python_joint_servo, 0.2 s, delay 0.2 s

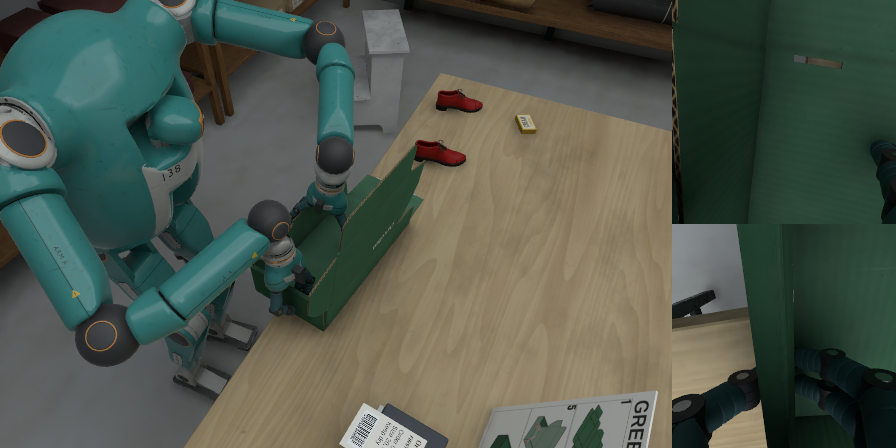R joints 54 41 -44 107 53 -102 -16, 454 -156 830, 13 -3 -99, 24 97 0, 9, tips 0 -13 142, 12 14 144, -12 13 144. L joints 86 35 -81 88 -90 82 61, 433 46 830, -16 1 -99, 98 -15 -16, 126, tips 0 75 145, 12 -74 147, -12 -74 146. Torso joints 472. Base. Camera 721 -621 1674, -23 62 -75, 94 34 -1
right.servo_j([0.944, 0.717, -0.762, 1.871, 0.925, -1.778, -0.277])
right.gripper.move(0.009)
right.move_thumb(0.000, -0.013, 0.142)
right.move_index(0.012, 0.014, 0.144)
right.move_middle(-0.012, 0.013, 0.144)
left.servo_j([1.503, 0.611, -1.408, 1.534, -1.572, 1.426, 1.064])
left.gripper.move(0.126)
left.move_thumb(0.000, 0.075, 0.145)
left.move_index(0.012, -0.074, 0.147)
left.move_middle(-0.012, -0.074, 0.146)
torso.move(0.472)
base.move(0.000, 0.000, 0.000)

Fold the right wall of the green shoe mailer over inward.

right.servo_j([0.943, 0.727, -0.754, 1.878, 0.934, -1.782, -0.279])
right.gripper.move(0.000)
right.move_thumb(0.000, 0.009, 0.131)
right.move_index(0.012, -0.003, 0.137)
right.move_middle(-0.012, -0.006, 0.136)
left.servo_j([1.502, 0.608, -1.408, 1.530, -1.571, 1.426, 1.060])
left.move_thumb(0.000, 0.074, 0.146)
left.move_index(0.012, -0.073, 0.147)
